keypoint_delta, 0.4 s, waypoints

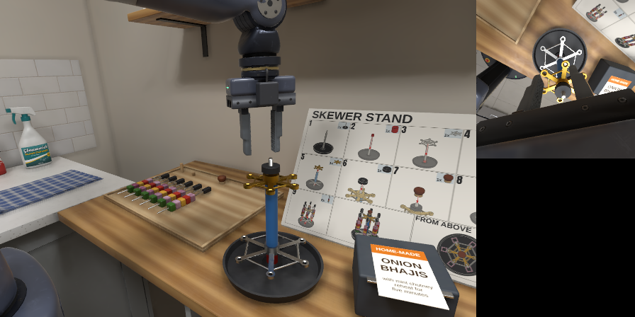R 36 127 474, 0 100 0, 97 0 24, 43. Base. Camera 1272, -1 30 95, 100 5 0

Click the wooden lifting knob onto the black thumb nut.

R462552629500500508503499493 B500500500
